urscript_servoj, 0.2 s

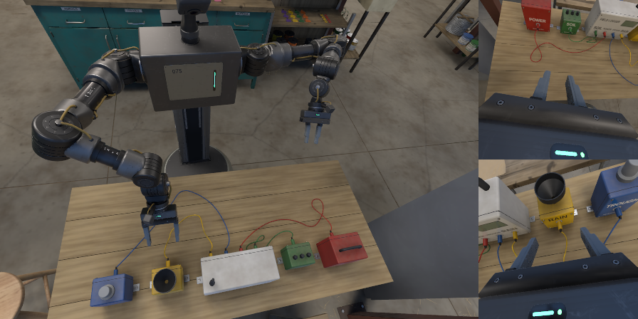R joints 104 24 -121 105 -57 -35 -8, 646 -198 153, 66 -5 -75, -7 -100 0, 83. L joints 83 99 -66 144 -61 -10 -59, 408 434 271, 68 -18 -71, -25 -97 0, 31. Torso joints 732. Camera 872 -90 1020, -48 23 -85, 25 96 12
servoj([1.8172, 0.4158, -2.1097, 1.8346, -0.9989, -0.6049, -0.1397]) # right
rq_move(63) # right
servoj([1.4469, 1.7208, -1.1517, 2.5117, -1.0646, -0.1660, -1.0241]) # left
rq_move(183) # left
set_torso([0.732])

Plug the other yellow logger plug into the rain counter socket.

servoj([1.8537, 0.4164, -2.0966, 1.8811, -1.0549, -0.5839, -0.0819]) # right
rq_move(51) # right
servoj([1.4463, 1.7197, -1.1521, 2.5129, -1.0650, -0.1682, -1.0229]) # left
